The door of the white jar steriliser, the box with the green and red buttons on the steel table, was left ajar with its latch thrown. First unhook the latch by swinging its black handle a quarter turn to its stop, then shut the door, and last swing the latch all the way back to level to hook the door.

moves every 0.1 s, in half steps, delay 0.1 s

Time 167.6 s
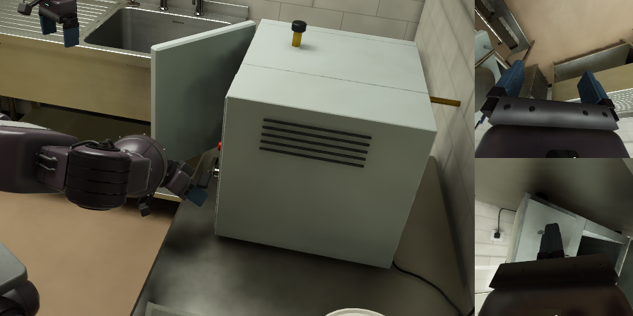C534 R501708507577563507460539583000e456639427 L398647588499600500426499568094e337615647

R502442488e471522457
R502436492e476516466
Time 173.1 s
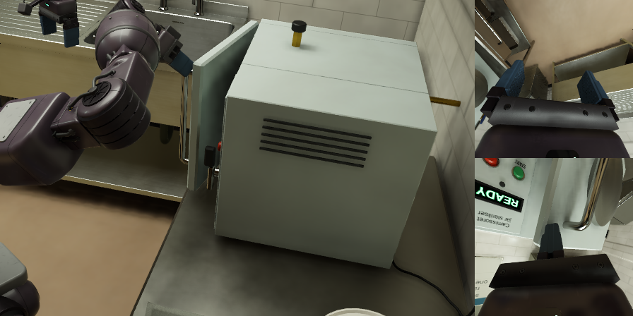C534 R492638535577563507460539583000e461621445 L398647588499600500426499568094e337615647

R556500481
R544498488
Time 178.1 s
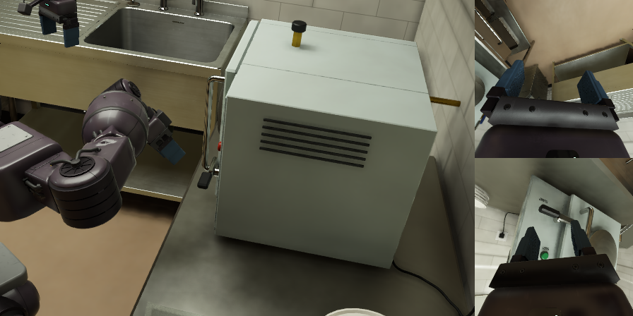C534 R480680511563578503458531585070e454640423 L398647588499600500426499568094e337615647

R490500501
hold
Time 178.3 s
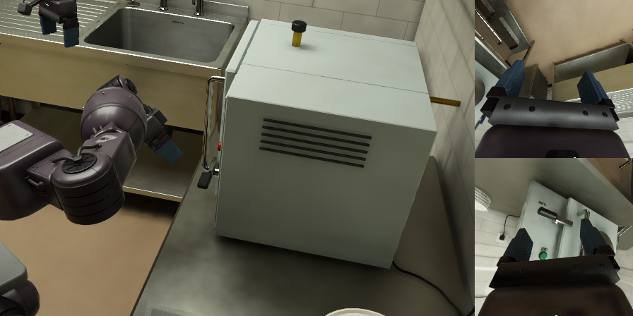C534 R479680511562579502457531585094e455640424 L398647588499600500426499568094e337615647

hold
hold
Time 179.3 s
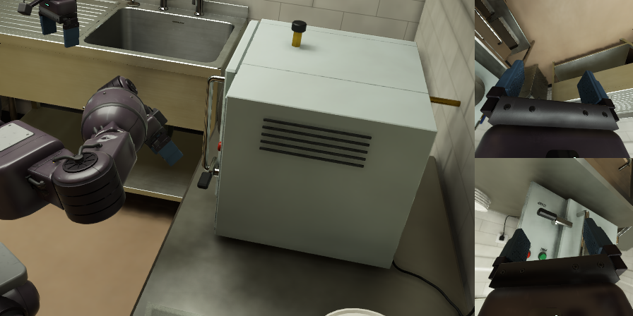C534 R479681511562579502457531585094e455639424 L398647588499600500426499568094e337615647

hold
hold
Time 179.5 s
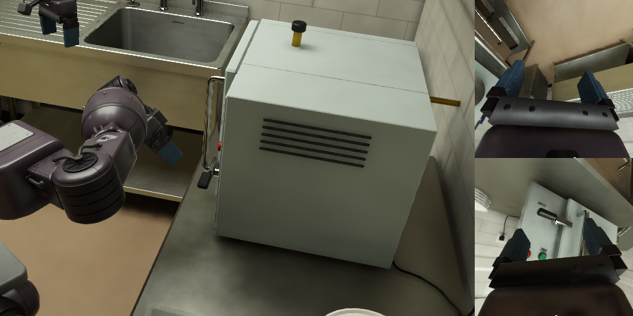C534 R479681512562579502457531585094e455639424 L398647588499600500426499568094e337615647

hold
hold
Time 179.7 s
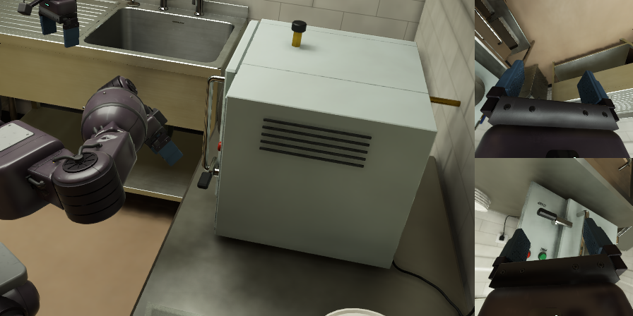C534 R479681511562579502457531585094e455639424 L398647588499600500426499568094e337615647

hold
hold
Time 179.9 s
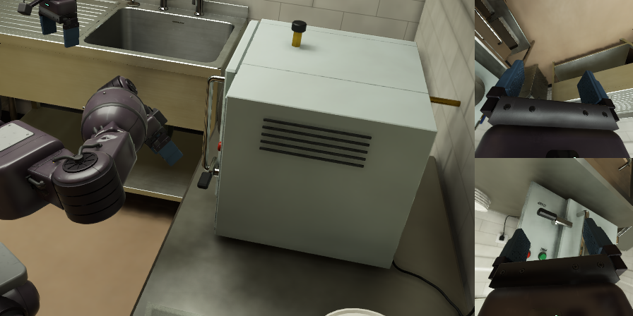C534 R479681511562579502457531585094e455639424 L398647588499600500426499568094e337615647

done
